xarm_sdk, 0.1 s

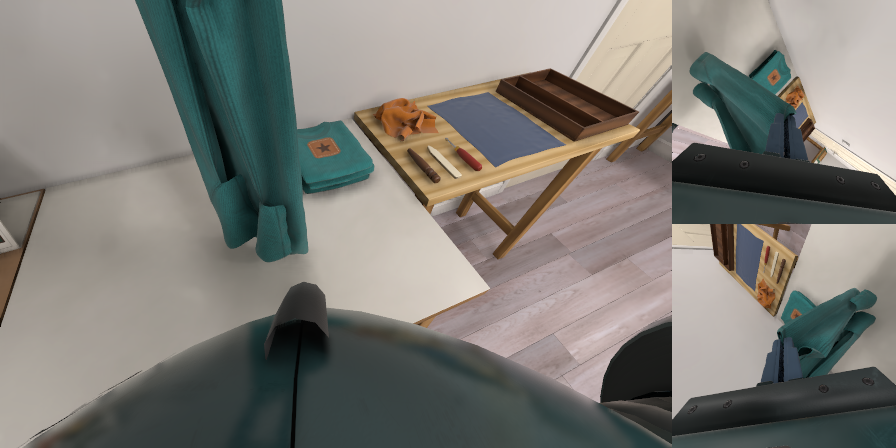R 394 37 1285, 57 -35 -74, -64 38 -67, 3. L 470 157 1289, 57 -34 -75, 65 -38 66, 4. Base. Head -6 52. Camera 106 -8 1300, 62 -6 -78, -10 -100 0
right.set_servo_cartesian([394.0, 36.9, 1285.2, -138.1, -0.6, -120.9])
right.set_gripper_position(24)
left.set_servo_cartesian([469.5, 156.7, 1289.0, 138.7, 0.0, 59.4])
left.set_gripper_position(27)
base.move(0.0, 0.0, 0.0)
head.move(-5.6, 51.6)

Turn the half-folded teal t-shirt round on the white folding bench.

right.set_servo_cartesian([392.0, 37.1, 1286.2, -138.0, -0.6, -120.9])
right.set_gripper_position(0)
left.set_servo_cartesian([468.2, 157.0, 1289.6, 138.5, 0.1, 59.4])
left.set_gripper_position(0)
base.move(-21.6, -3.2, 2.6)
